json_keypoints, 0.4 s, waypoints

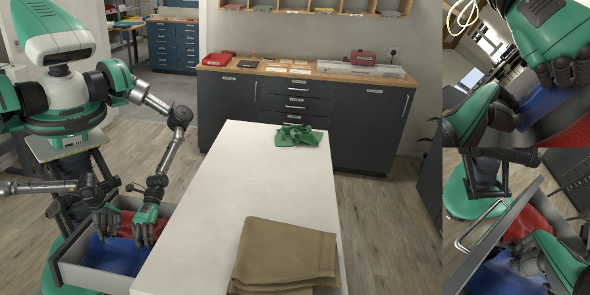R 430 -74 719, 33 -26 -91, -51 76 -41, 3, tips 15 37 125, 22 54 125, 3 57 127, -13 49 122, -28 50 109. L 543 4 717, 30 -27 -92, -51 77 -39, 5, tips 18 -32 125, 22 -52 126, 9 -52 128, -13 -47 122, -28 -49 109. Base. Camera 1314 -346 1520, -65 60 -47, 67 74 2
{"right": {"points": [389.8, -42.1, 827.2, 435.5, -82.6, 723.3, 423.6, -65.0, 713.8], "thumb": [15.1, 37.2, 124.6], "index": [21.7, 54.4, 125.2], "middle": [3.4, 56.5, 127.1], "ring": [-12.8, 49.2, 122.2], "little": [-28.0, 50.2, 108.7]}, "left": {"points": [507.4, 35.7, 827.4, 536.6, 13.4, 712.4, 549.4, -5.9, 722.2], "thumb": [18.2, -31.6, 125.1], "index": [21.8, -51.9, 126.1], "middle": [8.8, -51.6, 127.7], "ring": [-12.8, -47.1, 121.9], "little": [-28.0, -49.0, 109.3]}, "base": [0.0, 0.0, 0.000]}

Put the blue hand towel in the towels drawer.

{"right": {"points": [380.4, -28.6, 811.0, 423.6, -66.0, 705.0, 413.2, -50.7, 697.3], "thumb": [19.3, 70.9, 107.9], "index": [19.3, 38.0, 117.3], "middle": [4.5, 42.8, 120.4], "ring": [-12.2, 47.6, 121.6], "little": [-27.9, 50.5, 108.7]}, "left": {"points": [498.8, 49.6, 810.9, 527.8, 26.9, 696.2, 538.2, 11.5, 703.7], "thumb": [19.6, -68.3, 108.9], "index": [18.5, -29.2, 115.5], "middle": [5.4, -38.2, 120.4], "ring": [-12.5, -47.0, 121.1], "little": [-27.9, -49.2, 109.3]}, "base": [0.0, -0.1, 0.000]}
